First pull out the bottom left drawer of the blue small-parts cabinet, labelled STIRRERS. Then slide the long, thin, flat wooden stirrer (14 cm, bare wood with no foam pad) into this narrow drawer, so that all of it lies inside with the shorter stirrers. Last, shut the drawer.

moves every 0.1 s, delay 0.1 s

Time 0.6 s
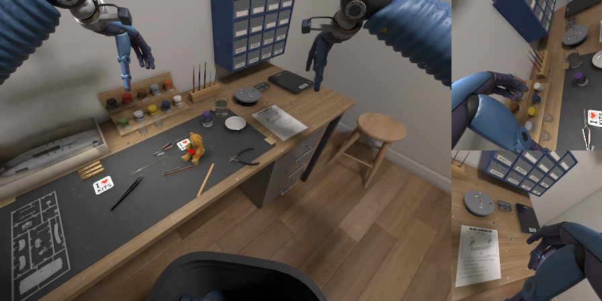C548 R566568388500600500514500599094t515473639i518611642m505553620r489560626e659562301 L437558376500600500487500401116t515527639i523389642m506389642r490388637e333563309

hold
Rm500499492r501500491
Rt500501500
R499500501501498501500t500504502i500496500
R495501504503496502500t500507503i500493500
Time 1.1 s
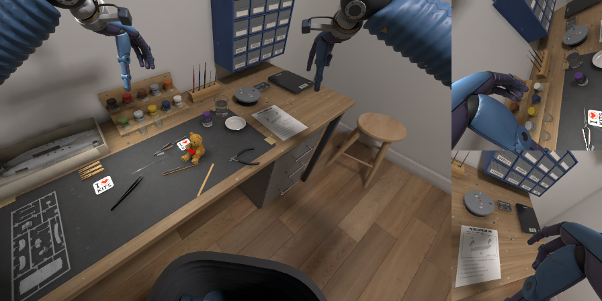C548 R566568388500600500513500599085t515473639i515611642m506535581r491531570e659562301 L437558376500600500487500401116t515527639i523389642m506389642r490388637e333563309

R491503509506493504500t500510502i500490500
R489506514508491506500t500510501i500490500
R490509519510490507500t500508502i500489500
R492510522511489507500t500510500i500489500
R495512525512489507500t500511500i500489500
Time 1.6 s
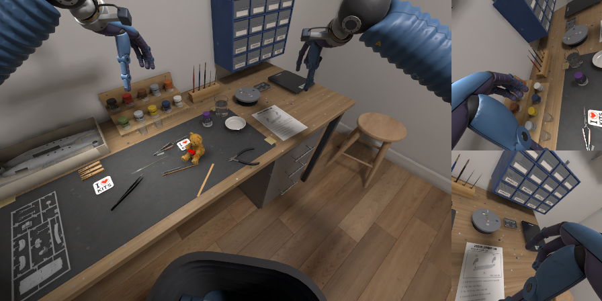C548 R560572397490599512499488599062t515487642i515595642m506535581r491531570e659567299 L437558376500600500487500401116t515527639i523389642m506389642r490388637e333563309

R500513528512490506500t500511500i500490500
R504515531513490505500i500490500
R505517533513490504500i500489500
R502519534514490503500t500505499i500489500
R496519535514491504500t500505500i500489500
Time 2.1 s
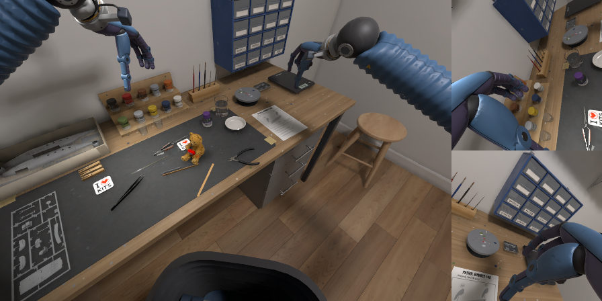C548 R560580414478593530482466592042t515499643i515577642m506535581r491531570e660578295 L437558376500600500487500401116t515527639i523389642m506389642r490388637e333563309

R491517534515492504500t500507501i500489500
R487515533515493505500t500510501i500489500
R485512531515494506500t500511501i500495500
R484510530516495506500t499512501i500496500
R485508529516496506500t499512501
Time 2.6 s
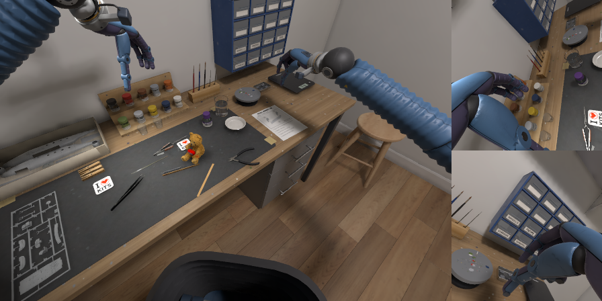C548 R553588433466580549474442577024t516510644i515563642m506535580r491531570e654590298 L437558376500600500487500401116t515527639i523389642m506389642r490388637e333563309

R484507528516497507500t499501500i500496499m500499500
R485506528516497507500t499502500i500495498m501499497r500501497
R485507527516497506500i499500500m500499500r500500501
R485505526516497506500t499504500i500501501r500500501
R485504525516497506500t499504500i500502501
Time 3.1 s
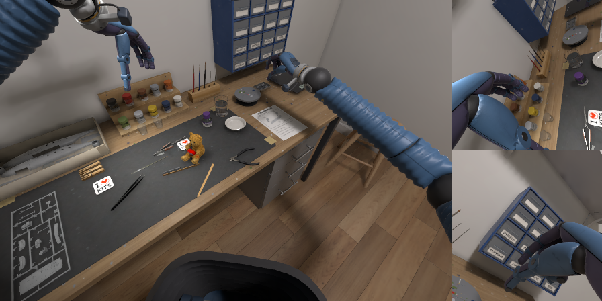C548 R543591450454559566477420555018t516515645i515560642m506536580r491532570e642604302 L437558376500600500487500401116t515527639i523389642m506389642r490388637e333563309

R486504525516496506500t499504500
R486504524516496506500t499504500
R486503524515497506500t499504500
R485504523515497506500t499500500
R483502524514497505500t499503500i500496499m501498499r500500498
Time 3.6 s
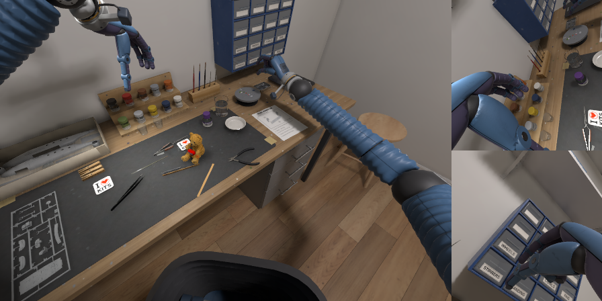C548 R535593464444533576484406529015t516518645i515561642m506536580r491532571e628610310 L437558376500600500487500401116t515527639i523389642m506389642r490388637e334563309

R480502528510497504500t499501500i499500500m501498500r500499500
R480501527506499502500t499500500i500499500r500500501
R483500522t498504500i500497499m500499499r500500499
R490500513t498504500m500499496r500501497
R497497505500500500500m500500496r500500496
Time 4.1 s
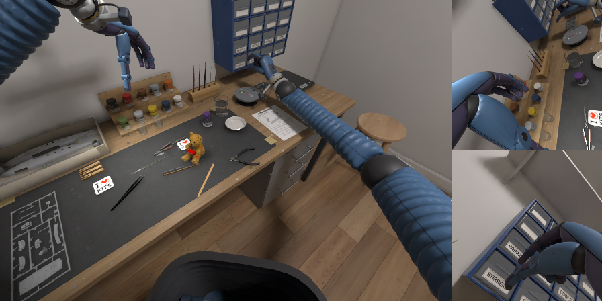C548 R525594477440520577487402516013t516519645i515558642m506536579r491532570e610607322 L437559375500600500487500401116t515527639i523389642m506389642r490388637e334563308

Rt499503500i500499500m500500496r500500496
Ri500504501m500498502r500500503
Rr500500504
hold
R500498498
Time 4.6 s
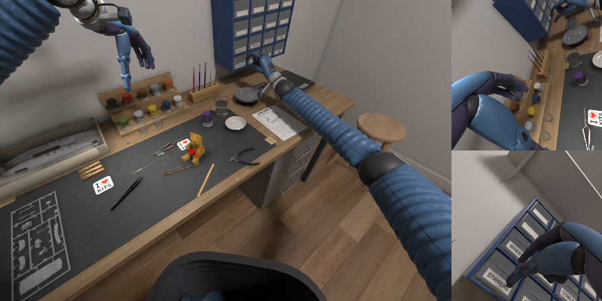C548 R525594478440521577487402516012t516521645i515560642m506535579r491532570e609606323 L437558375500600500487500401116t515527639i523389642m506389642r490388637e334563309

R501497498
hold
R501497498
hold
hold
R496501507
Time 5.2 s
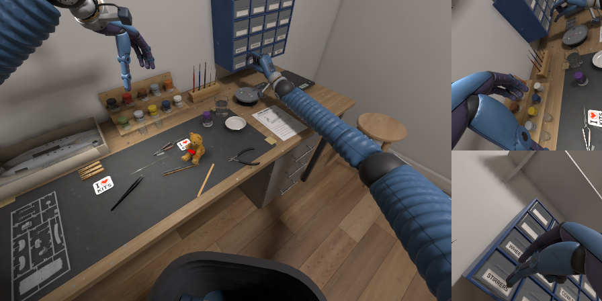C548 R525593478440521577487402516012t516521645i515561642m506535579r491532570e609606323 L437558375500600500487500401116t515527639i523389642m506389642r490388637e334563309

R491504514
R489503515
R492500512t499501499m500499502
R494498508
R496498504e488491508
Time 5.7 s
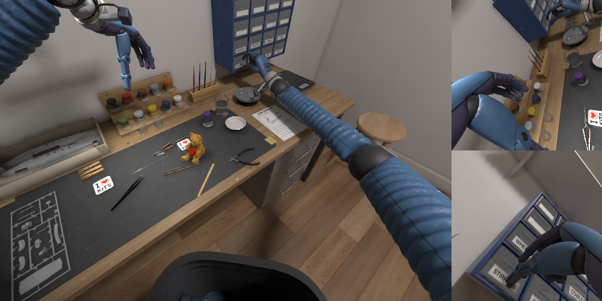C548 R521595484440521577487402516012t516521645i515561642m506535580r491532570e601603328 L437559375500600500487500401116t515527639i523389642m506389642r490388637e334563309

R499497502
hold
hold
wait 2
R500498499
R499498500e493494505
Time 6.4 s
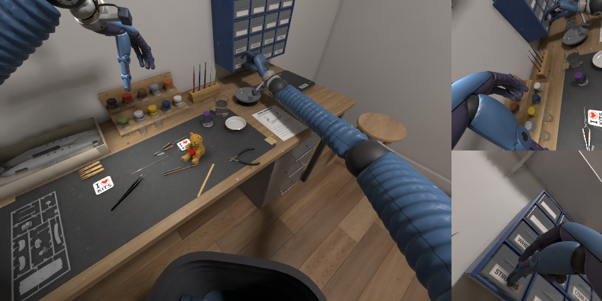C548 R519595486440521577487402516010t517523644i515561642m506535581r491532570e599601329 L437559375500600500487500401116t515527639i523389642m506389642r490388637e334563309

R499498501e493492506
R499497502t499499499e492492506
R501498498e494499502
R501498498i499501501e494501501
Re494500502
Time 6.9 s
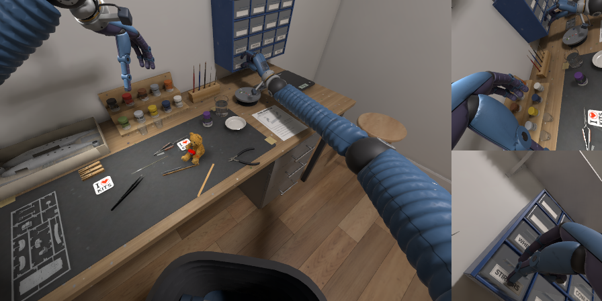C548 R519595487440521577487402516009t517523644i515561642m506535581r491532570e599599330 L437558375500600500487500401116t515527639i523389642m506389642r490388637e334563309

hold
hold
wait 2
R501499499m500500501
R501499498
R501499498
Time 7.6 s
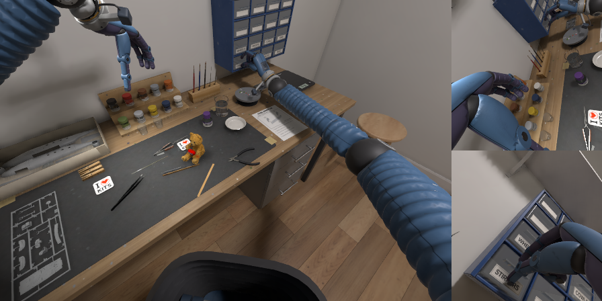C548 R519595486440521577487402516009t517524644i515561642m506535581r491532570e599599330 L437558375500600500487500401116t515527639i523389642m506389642r490388637e334563309

hold
hold
Rt499503498i500496500
Rt499505498i500494500
Rt499505498
Rt498504498i500494500
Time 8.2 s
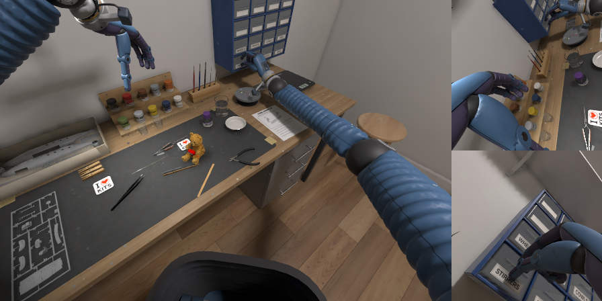C548 R519595486440521577487402516002t517530644i515559643m506535581r491532570e599600330 L437558375500600500487500401116t515527639i523389642m506389642r490388637e334563309

Rt498499499i500494500
Ri500494500
Ri500494500
Ri500494499
Rt499508498i501492496m500499499r500500499
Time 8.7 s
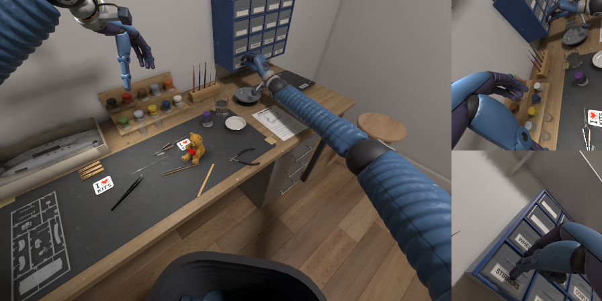C548 R519595486440521577487402516000t517532644i515550643m506535581r491532570e599600330 L437558375500600500487500401116t515527639i523389642m506389642r490388637e334563309

Rt500517498i503486493m500500497r500500496
Rt500525496i503480489
Rm500500496r500500496
R504497494t500524497m501500496r500501496
R510497487
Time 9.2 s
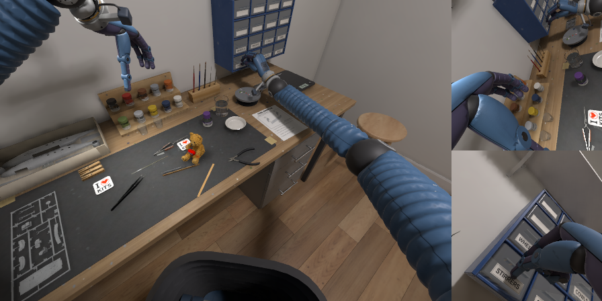C548 R519596486440521577487402516000t516534644i515549642m506536579r491532565e599600329 L437558375500600500487500401116t515527639i523389642m506389642r490388637e334563309

R517497479m500500496r500501497
R523497471i504480490r500501497
R526497466
R527497465m500500496r500501497
R525498468
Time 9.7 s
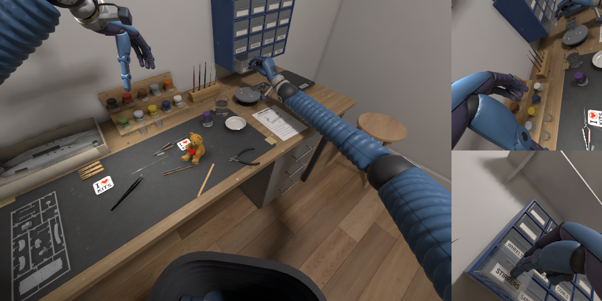C548 R529596473440521578487402516000t516534644i515548642m506537577r491534561e614606320 L437558375500600500487500401116t515527639i523389642m506389642r490388637e334563309

R521498472r500501498
R517497478m500500496r499502499
R512498485
R507498491
hold
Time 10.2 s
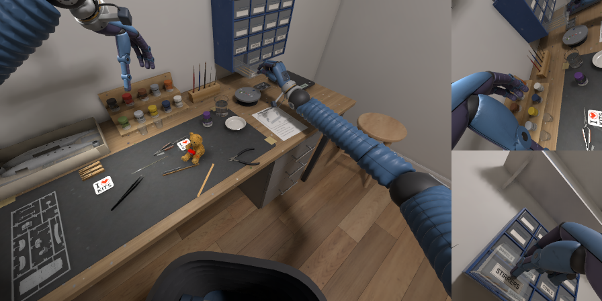C548 R538596462440521578487402516000t516534644i515548642m506537576r490536558e627612310 L437558376500600500487500401116t515527639i523389642m506389642r490388637e334563309

R502497498
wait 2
Rt500512499i502490496m500500498
Rt500501500i500500501m500500499
Rt500499500i500501500m500500499
R501498499m500500499
Rt499500500i500501499m500500499
Rt499500500
Rt499495501i500505500m500500499r500500501
Rt498490501i500511500m500499501r500498505
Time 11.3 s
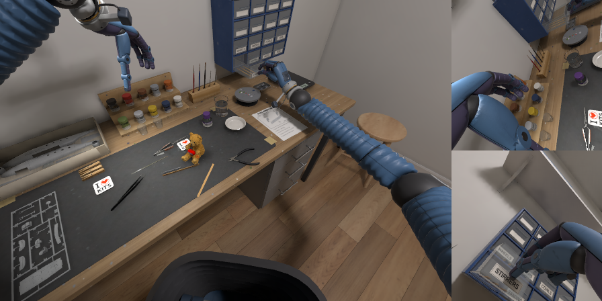C548 R538596461440521577487402516000t517532644i515550642m506537576r490536558e628612309 L437558375500600500487500401116t515527639i523389642m506389642r490388637e334563309

Rt498487500i500511500m500499502r501496508
Rt498493500i500506500r501496508
Rm501500502r501498506
Rt499500500m501500502r500500504
R504498494r500500503
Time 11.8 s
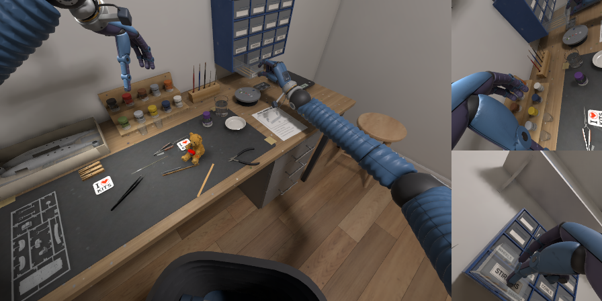C548 R538596461440521577487402516011t516522645i515561642m506535579r491531568e628612309 L437558376500600500487500401116t515527639i523389642m506389642r490388637e334563309

R510498486t498499499m500500502
R513497475499500497500
R510494464496500492500
R503491458494499487500t499499499
R494491458492498484500
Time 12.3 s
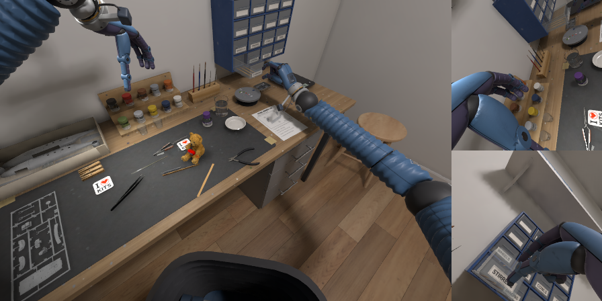C548 R542595452442526577482403519010t516523644i515561642m506534580r491531570e637612301 L437558375500600500487500401116t515527639i523389642m506389642r490388637e334563308

R488490460491497482500
R487489460489496482500m500500501
R488489460488496483500
R488490459487497484500
R487491458486497485500
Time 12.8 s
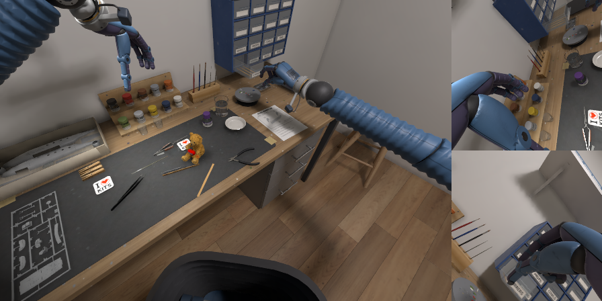C548 R537592430451555568453418533008t517525644i515561642m506534580r491531570e655591296 L437558376500600500486500401116t515527639i523389642m506389642r490388637e333563309

R485491457485498486500m500500502
R482494455484499487500t499497498
R476500451484500489500
R470504450486501491500
R468507450487501493500
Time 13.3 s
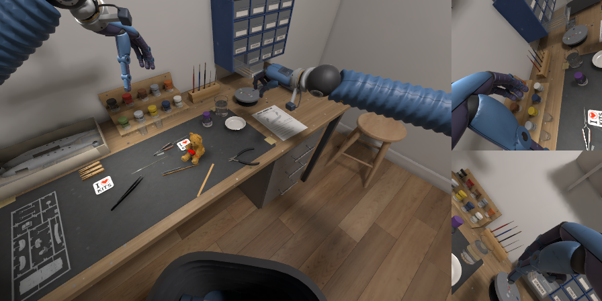C548 R529592406467581549435443550006t517527644i515561642m506534581r491531570e661563297 L437559376500600500487500401116t515527639i523389642m506389642r490388637e333563309

R468506451487502494500
R469506451487504494500
R468507451487505494500
R469508451486506494500e477494524
R469508451486507494500e473492527
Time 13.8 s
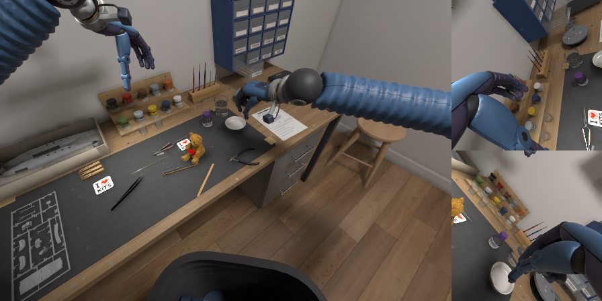C548 R512597379480593529433465565005t517528644i515561642m506534581r491531570e655561305 L437558376500600500487500401116t515527639i523389642m506389642r490388637e334563309

R469507452487508494500e468493529
R468508452487508494500
R468508451487509494500
R469510452487510493500
R468512453488510493500
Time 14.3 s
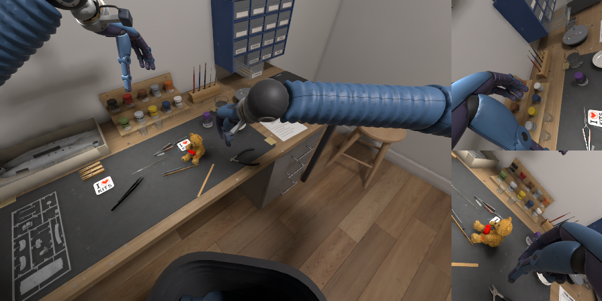C548 R496603352493599508442490581005t517528644i515561642m506534581r491531570e638558320 L437559376500600500487500401116t515527639i523389642m506389642r490388637e334563309

R468519460489510493500
R468530470490509493500
R471534480491508494500
R478530486493506496500
R486519491496504497500
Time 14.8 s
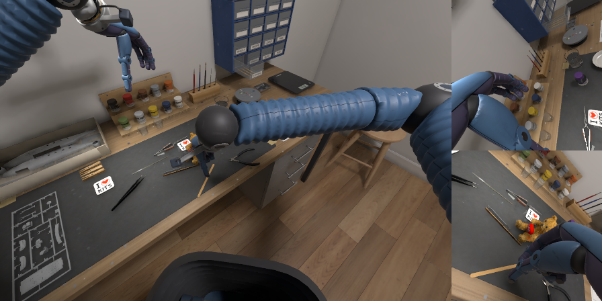C548 R480616333505599488457513589005t517528644i515561642m506534581r491531570e611563335 L437559376500600500487500401116t515527639i523389642m506389642r490388637e334563309

hold
R499500498
hold
hold
R501505498
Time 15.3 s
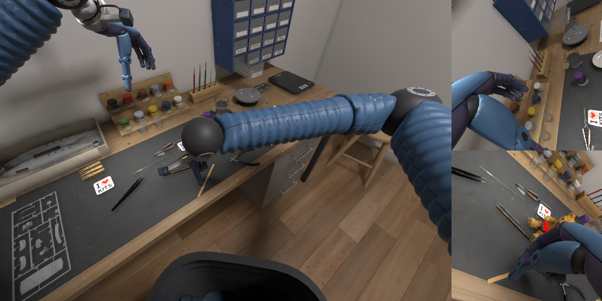C548 R477622331507598484461517590005t517528644i515561642m506534581r491531570e605566337 L437559376500600500487500401116t515527639i523389642m506389642r490388637e334563309

R502511496500499501500
R502511496
R502508498
R501505499
R500504499
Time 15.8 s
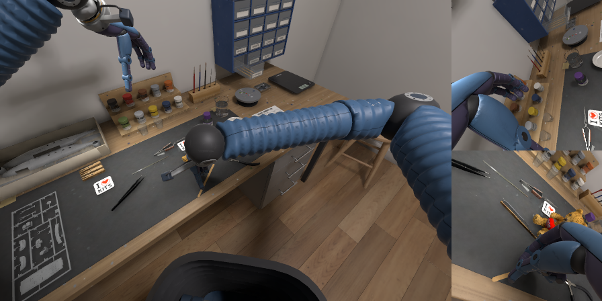C548 R477626330507599484460517590005t517528644i515561642m506534581r491531570e606569336 L438559376500600500487500401116t515527639i523389642m506389642r490388637e334563309

hold
hold
R507500496500498500500i499501501
R512499495500495500500
R513499495500493500500
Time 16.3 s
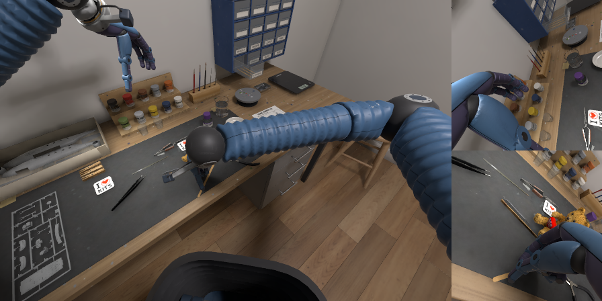C548 R478627330507599484459517590005t517528644i515560642m506534581r491531570e607569336 L437559376500600500487500401116t515527639i523389642m506389642r490388637e334563309

R512499497500491500500
R510500497500490500500
R510500497500490499500
R509500497499490499500
R510500498499490500500
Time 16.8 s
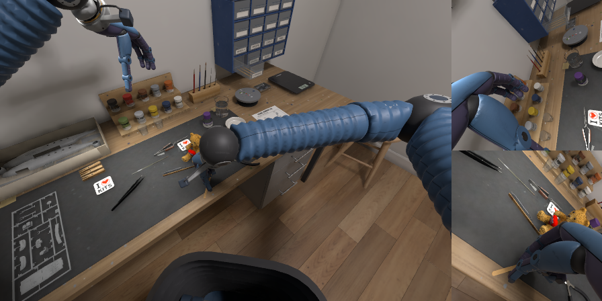C548 R483627329508599486447516583005t517528644i515561642m506534581r491531570e615567333 L437559376500600500487500401116t515527639i523389642m506389642r490388637e334563309

R511500499500490500500
R510500499500490500500
R510500500500490500500
R510500500500490500500
R510500500500490499500
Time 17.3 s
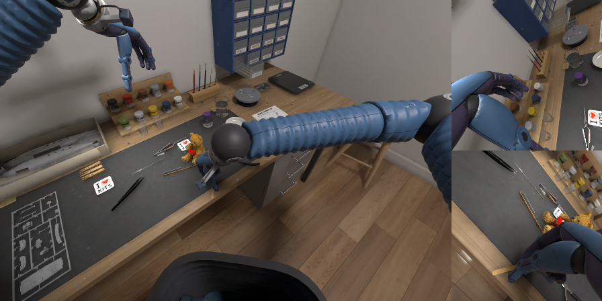C548 R488627328511599488431516570005t517528644i515561642m506534581r491531570e622566330 L437559376500600500487500401116t515527639i523389642m506389642r490388637e334563309

R510500500500490499500
R509500500500491500500
R507499501499494500500i500501500
R504495502499499500500
R500491504500504500500
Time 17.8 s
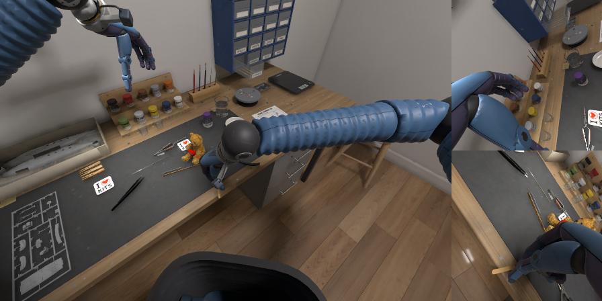C548 R492627329513599490420517558005t517528644i515561642m506534581r491531570e627564327 L437559376500600500487500401116t515527639i523389642m506389642r490388637e334563309

R499490508500509500500i500499500
R500492512500514500500
R502495514500517500500
R501496514500517500500
R499497515501517500500
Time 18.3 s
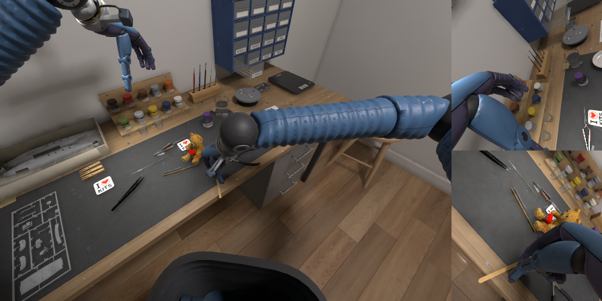C548 R492624334511599487433517572005t517528644i515561642m506534581r491531570e626563328 L437559376500600500487500401116t515527639i523389642m506389642r490388637e334563309

R497498515501518500500
R496499514500518500500
R495499515500518500500
R496499515500518499500
R496499514500517499500
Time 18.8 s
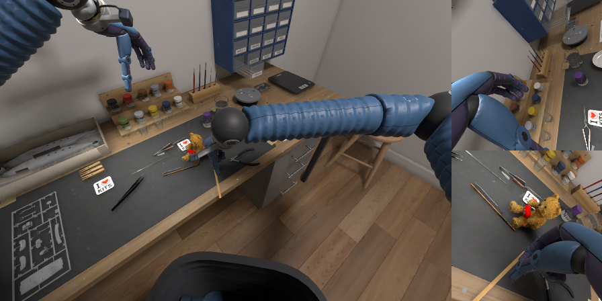C548 R490624341507598484457517588005t517528644i515561642m506534581r491531570e621564331 L437559376500600500487500401116t515527639i523389642m506389642r490388637e334563309

R496500515501517500500
R496501514501516500500
R495503513500513500500
R495505510500509500500
R497504506
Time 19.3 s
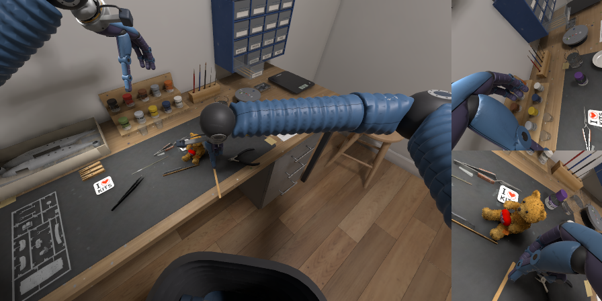C548 R487625350502598482488518598005t517528644i515561642m506534581r491531570e613566334 L437559376500600500487500401116t515527639i523389642m506389642r490388637e334563309

R500500501501501500500
hold
R501498499
hold
hold
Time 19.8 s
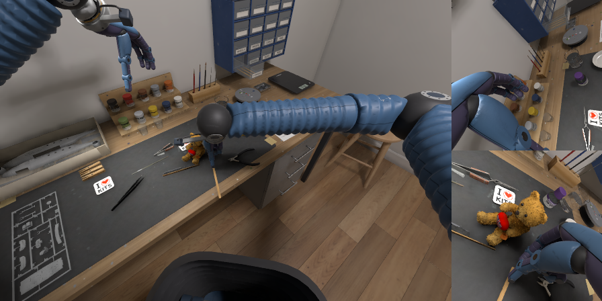C548 R486626352501599483492517598005t517528644i515561642m506534581r491531570e612566334 L437559376500600500487500401116t515527639i523389642m506389642r490388637e334563309

hold
hold
hold
hold
hold
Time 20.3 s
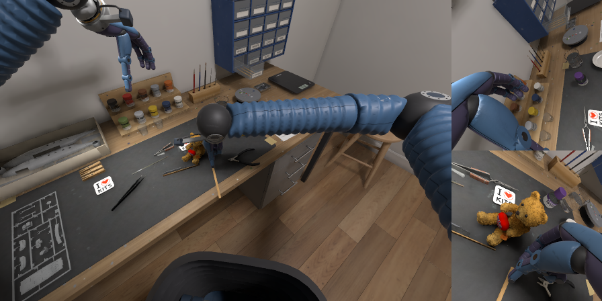C548 R486626352501599483492517598005t517528644i515561642m506534581r491531570e612566334 L437559376500600500487500401116t515527639i523389642m506389642r490388637e334563309

hold
hold
hold
hold
hold
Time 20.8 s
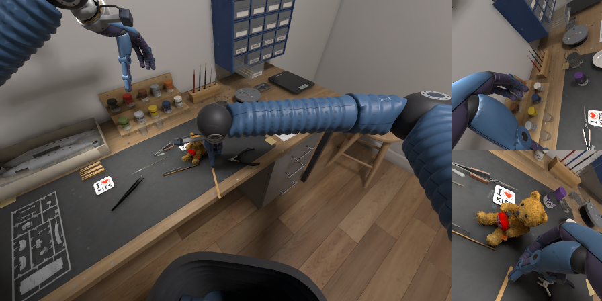C548 R486626352501599483492517598005t517528644i515561642m506534581r491531570e612566334 L437559376500600500487500401116t515527639i523389642m506389642r490388637e334563309

hold
hold
hold
hold
hold
